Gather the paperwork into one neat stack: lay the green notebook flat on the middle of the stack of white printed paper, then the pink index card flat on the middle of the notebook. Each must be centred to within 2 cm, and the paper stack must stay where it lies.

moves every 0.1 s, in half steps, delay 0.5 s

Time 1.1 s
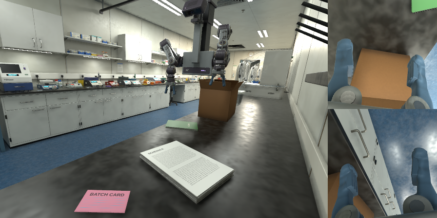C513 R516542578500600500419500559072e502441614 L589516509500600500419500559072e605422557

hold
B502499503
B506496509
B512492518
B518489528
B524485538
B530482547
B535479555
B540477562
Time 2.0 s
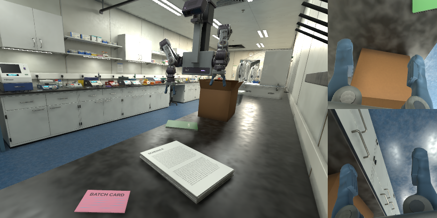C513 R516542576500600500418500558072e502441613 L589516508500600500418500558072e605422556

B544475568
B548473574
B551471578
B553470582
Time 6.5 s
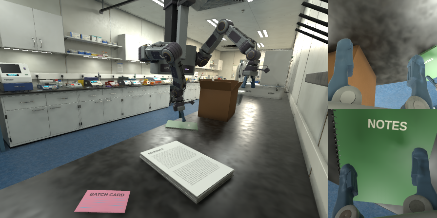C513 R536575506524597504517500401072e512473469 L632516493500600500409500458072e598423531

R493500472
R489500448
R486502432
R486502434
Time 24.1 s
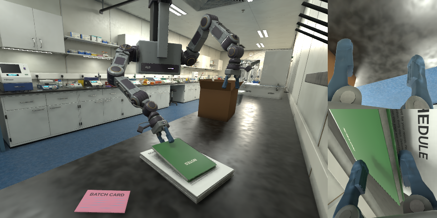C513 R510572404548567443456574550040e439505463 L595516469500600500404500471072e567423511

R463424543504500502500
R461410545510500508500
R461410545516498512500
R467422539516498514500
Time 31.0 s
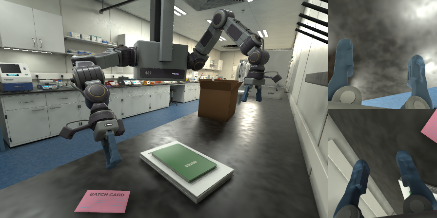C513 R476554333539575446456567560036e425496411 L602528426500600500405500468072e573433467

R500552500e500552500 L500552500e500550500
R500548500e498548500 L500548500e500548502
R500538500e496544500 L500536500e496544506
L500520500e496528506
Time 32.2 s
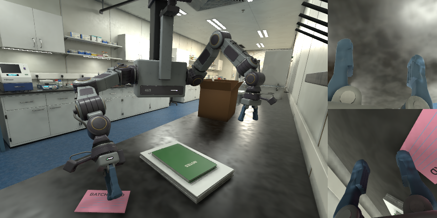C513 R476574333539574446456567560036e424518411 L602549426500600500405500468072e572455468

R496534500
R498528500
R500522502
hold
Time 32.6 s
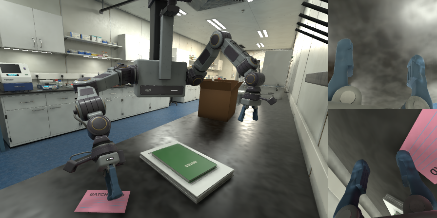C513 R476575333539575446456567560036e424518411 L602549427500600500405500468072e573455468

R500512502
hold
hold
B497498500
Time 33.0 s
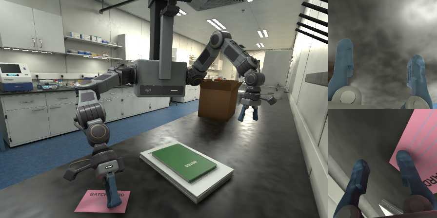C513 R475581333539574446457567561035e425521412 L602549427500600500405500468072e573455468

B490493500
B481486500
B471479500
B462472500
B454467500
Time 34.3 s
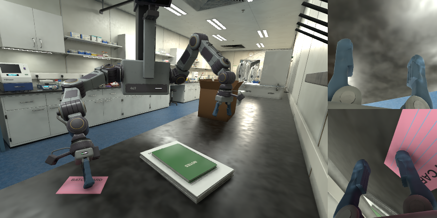C513 R449581352540574445458568560034e398521431 L575549446500600500405500468072e545455487

B479485500
B490492500
hold
hold
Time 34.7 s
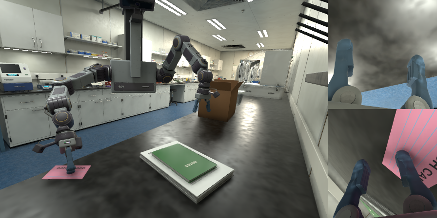C513 R427581367540574445458568560034e377521446 L553549461500600500405500468072e524455503

hold
hold
hold
R504502500
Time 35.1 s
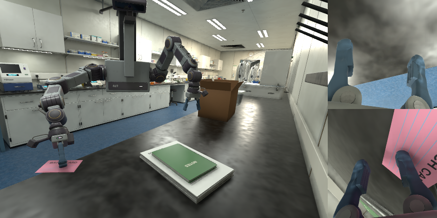C513 R417581374540573445458568560034e367521453 L543549468500600500405500468072e514455509

R506504498
R510504494
R510506494
R510506496
hold
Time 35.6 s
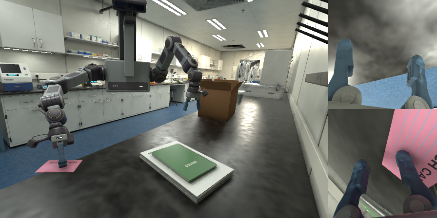C513 R417581374539574446457567561035e367521453 L544549468500600500405500468072e514455509

R504506500
hold
hold
R504478498
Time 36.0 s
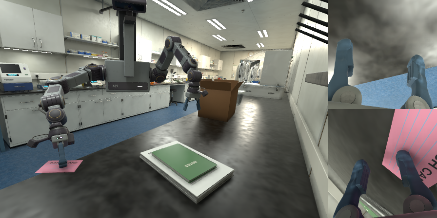C513 R418581373539574446457567561035e369521452 L544549468500600500405500468072e514455509

R504454498
R500448502496500496500
R488466510494500494500
R469490533486498490500
R450502555476496483500
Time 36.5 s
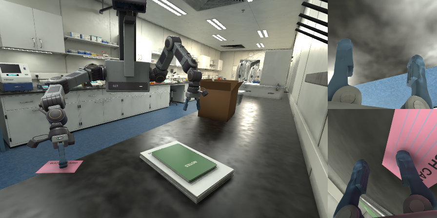C513 R418581373539574446457567561035e369521452 L544549468500600500405500468072e514455509

R434510572469494477500
R426514582465494473500
R426516584463492471500
R432518578461492469500
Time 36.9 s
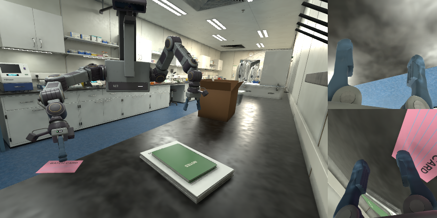C513 R418574373540573444458569560036e366518453 L544549468500600500405500468072e514455509

R446526561459494467500
R463534537457496465500e497558536
R484540516455498465500
R496544504453500465500
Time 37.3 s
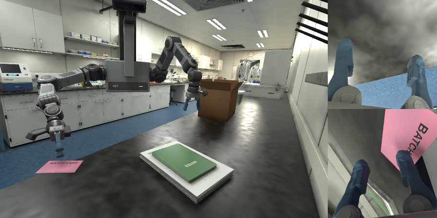C513 R409575384549559435465581547036e347521464 L544549468500600500405500468072e514455509

R502538500461502471500
R504530502471502479500
R502518502482502488500
hold
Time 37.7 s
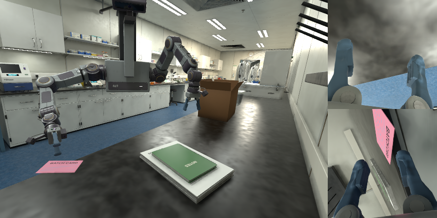C513 R399579395560533427480595526036e338524475 L544549468500600500405500468072e514455509

hold
R500502500500500500500
hold
R502500498
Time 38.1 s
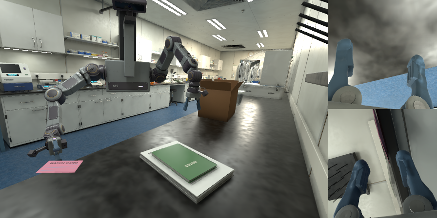C513 R398585395563504423498600504036e348541476 L544549468500600500405500468072e514455509

R508500488
R519500477
R531500461
R537498453
R537498453
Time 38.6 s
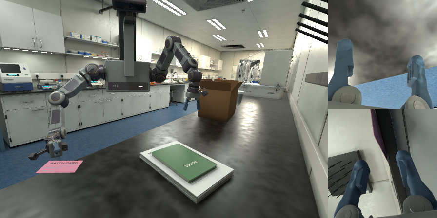C513 R398587395563500422500600500036e351544477 L544549468500600500405500468072e514455509

R531500461
R519500477
hold
R502500498
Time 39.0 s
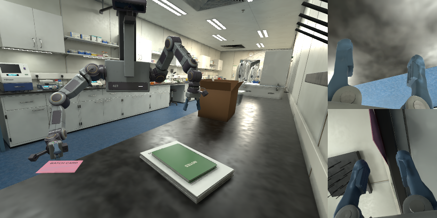C513 R401587392563500422500600500036e354545475 L544549468500600500405500468072e514455509

R500500500502500500464
hold
hold
hold
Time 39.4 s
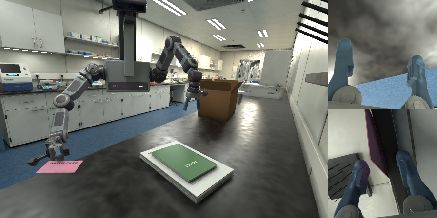C513 R407586385563499423501600500036e362547471 L544549468500600500405500468072e514455509

hold
hold
hold
hold
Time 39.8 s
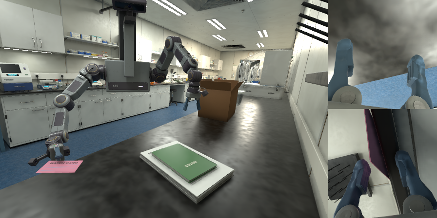C513 R407586385563500422500600500030e362547471 L544549468500600500405500468072e514455509

hold
hold
hold
hold
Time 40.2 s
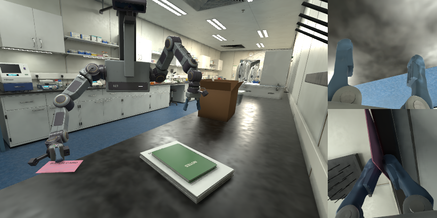C513 R407586385563500422500600501002e362547471 L544549468500600500405500468072e514455509

hold
hold
R500500498
hold
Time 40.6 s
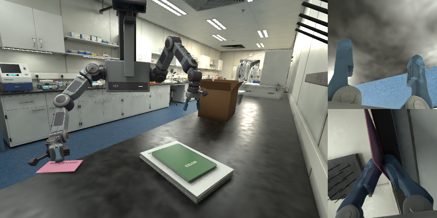C513 R407586385563500422500600501001e362547471 L544549468500600500405500468072e514455509

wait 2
R500490500
R502478498
R506456490
R514438482
R535428475500496502500
R555428476502492504500
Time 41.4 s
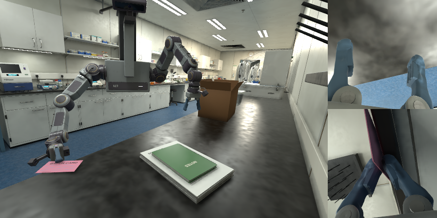C513 R407586384563500422500600501001e362547471 L544549468500600500405500468072e514455509

R576442492504484504500
R592454513506478506500e497470482
R601466531508474508500
R603472537510472508500
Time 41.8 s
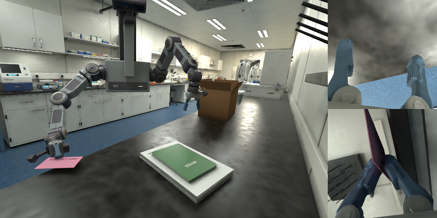C513 R408580383563500422500600501001e358542469 L544549468500600500405500468072e514455509

R587480532508476508500
R563486524506480506500
R536492513
hold
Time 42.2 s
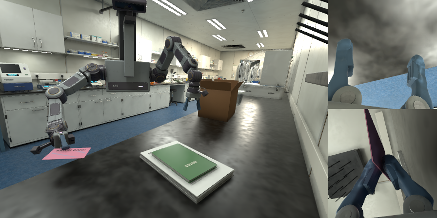C513 R419570381568503427498600502001e356536465 L544549468500600500405500468072e514455509

hold
hold
B501501501
B504504509
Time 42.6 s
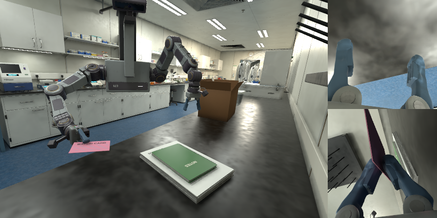C513 R435566386577509437493600506001e357532462 L544549468500600500405500468072e514455509

B509510524
B515516542
B520522557
B523526566
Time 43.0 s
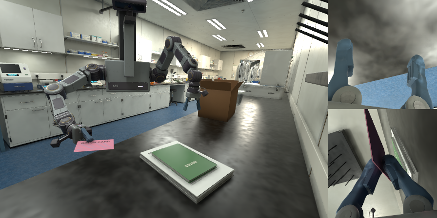C513 R437565387579510439492599507001e358532461 L544549468500600500405500468072e514455509

B525528569
B524527567
B521524559
B516519546
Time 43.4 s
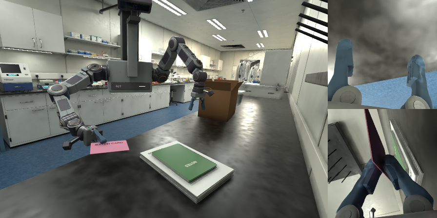C513 R455565385584510446491599506001e367532455 L555549475500600500408500460072e520455512

B510512530
hold
hold
hold
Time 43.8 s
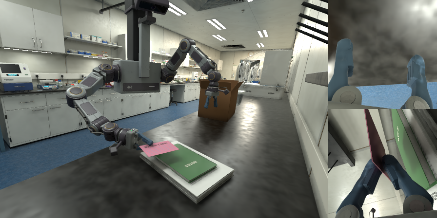C513 R499565386592510463491599504001e399532438 L580549493500600500418500443072e538455523

hold
hold
hold
hold
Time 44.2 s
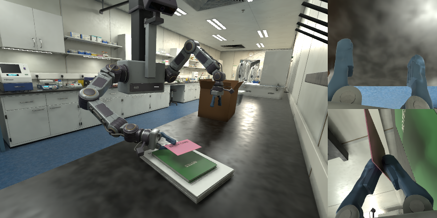C513 R516565389595510470490599503001e416532432 L588549502500600500422500437072e546455531

R500510500502500508500
R502520502506498516500
R502534504507498526500
R502540504511498534510
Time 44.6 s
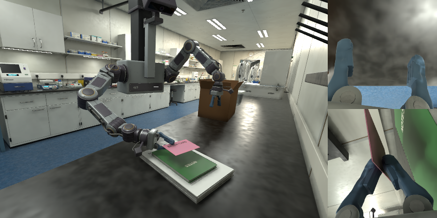C513 R515565389595510470490599503001e415532432 L588549502500600500422500438072e546455530

R502532502509498534503
R502518500509498534513
R504504500511498536500
R504494500513500540520
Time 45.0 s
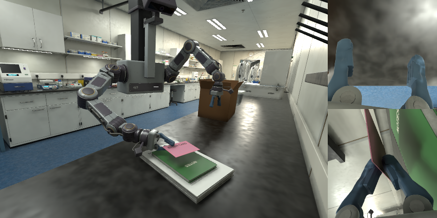C513 R515567389594516471485599505001e415531431 L588549502500600500422500438072e546455530

R506488498515500542500
R504484498513500544526
R504486498511500538500
R502488498509500530500
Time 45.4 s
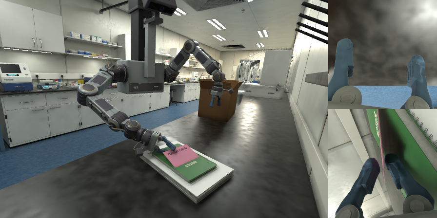C513 R515572390589536473466593510008e417527429 L588549502500600500422500438072e546455530

R502494500505500518500
hold
hold
hold
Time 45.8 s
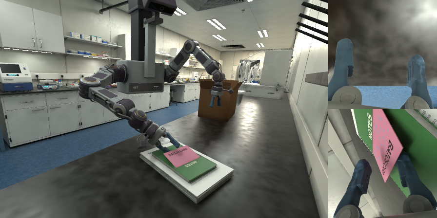C513 R516570389578558477444581517035e421519426 L588549502500600500422500438072e546455530

R494500502
R486500504
R474502507
R464500511
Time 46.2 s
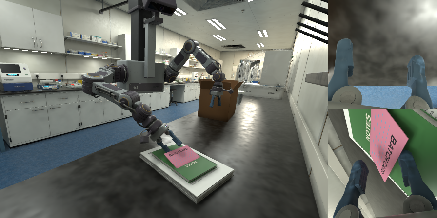C513 R516569389571567479436574519040e425514425 L588549502500600500422500438072e546455530

R458488513
R452468515500500500532
R450442515502500502500e440474506
R446422516502500506500e444466506
R442410516504500512500
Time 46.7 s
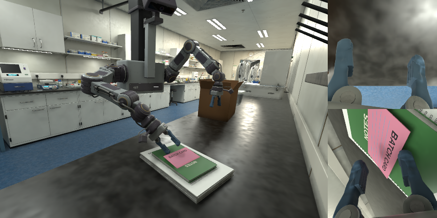C513 R514569390571567479436574519040e423514425 L588549502500600500422500438072e546455530

R441408518505500518500
R450422515507500520500
R464442511507500518500
R480468505
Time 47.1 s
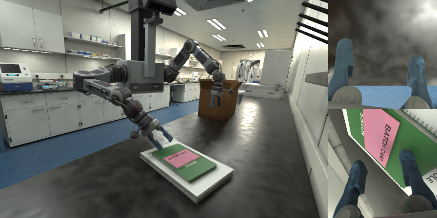C513 R506565392571567478436574519046e414511426 L588549502500600500422500438072e546455530

R492484504
hold
hold
hold
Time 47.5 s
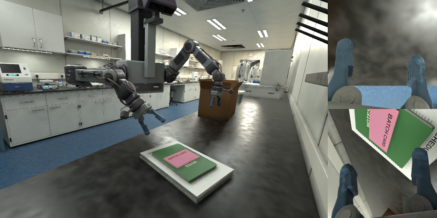C513 R496550395565573479430568521072e406503427 L588549502500600500422500438072e546455530

hold
hold
hold
hold
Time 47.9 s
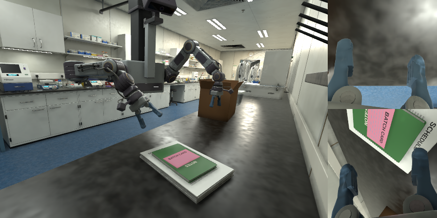C513 R494545396562577481427564523072e406501427 L588549502500600500422500438072e546455530

hold
hold
hold
hold
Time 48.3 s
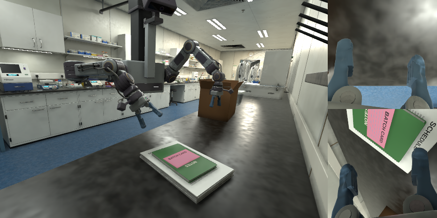C513 R494545396562577481427564523072e406501427 L588549502500600500422500438072e546455530

hold
hold
hold
hold
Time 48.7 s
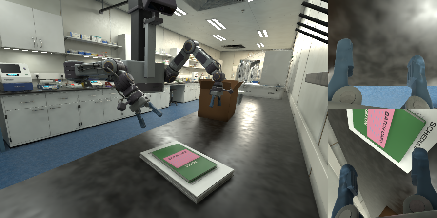C513 R494545396562577481427564523072e406501427 L588549502500600500422500438072e546455530

done
